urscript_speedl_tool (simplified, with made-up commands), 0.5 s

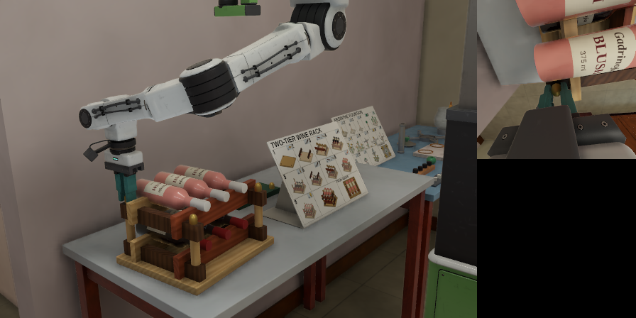R -299 432 1187, 0 100 0, 81 0 -59, 19. Base. Camera 619, -1 27 96, 100 3 0

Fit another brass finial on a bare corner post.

speedl(in_tool([-0.002, 0.002, 0.044, 0.00, 0.00, 0.00]), a=5)
rq_move(255)
set_base([0.000, 0.000, 0.000])
